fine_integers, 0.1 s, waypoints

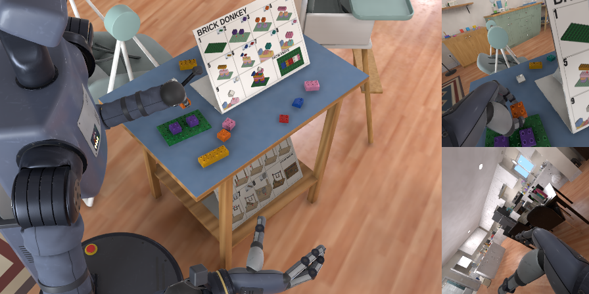R 495 -318 1154, 60 80 7, 80 -60 -5, 96, tips 15 -12 123, 21 106 124, 4 106 125, -13 107 122, -28 104 102. L 322 411 799, 35 22 -91, 52 -86 -1, 13, tips 15 -26 124, 16 -66 125, 7 -43 64, -10 -41 57, -22 -41 52. Base. Camera 330 -738 1936, 6 63 -77, 99 -11 -1
49466,-31840,115362,-16062,-7535,-16814,9600,1493,-1205,12306,2112,10564,12424,394,10632,12532,-1255,10668,12163,-2815,10436,10223,32152,41057,79905,-28491,-7935,-6199,1338,1531,-2646,12418,1550,-6619,12509,682,-4347,6388,-964,-4120,5688,-2168,-4090,5170,0,0,0

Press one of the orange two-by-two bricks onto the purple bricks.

49553,-31857,115388,-16063,-7541,-16815,9600,1492,-1200,12307,2113,10562,12425,393,10631,12533,-1256,10665,12164,-2815,10434,10224,33963,37984,78903,-29032,-6625,-6431,7,1955,-6038,11010,2068,-3383,11038,683,-4428,6335,-968,-4199,5620,-2129,-4069,5174,3,2,4
